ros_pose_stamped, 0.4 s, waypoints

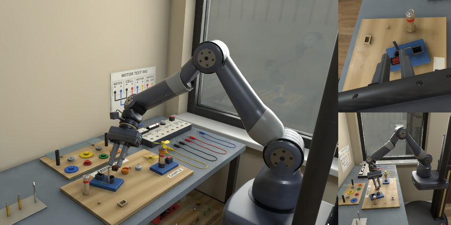R 512 280 91, -25 67 -70, 94 34 0, 20. Base. Camera -148 860 586, 57 -75 -33, -78 -62 6
pose: {position: {x: 0.5122, y: 0.2805, z: 0.0910}, orientation: {x: -0.529, y: -0.754, z: -0.222, w: 0.320}}
gripper: {position: 0.0196}
base: {forward: 0.0000, left: 0.0000, turn_left: 0.000}

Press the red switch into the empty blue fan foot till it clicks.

pose: {position: {x: 0.5258, y: 0.2943, z: 0.0903}, orientation: {x: -0.529, y: -0.754, z: -0.221, w: 0.320}}
gripper: {position: 0.0000}
base: {forward: -0.0001, left: 0.0002, turn_left: 0.000}
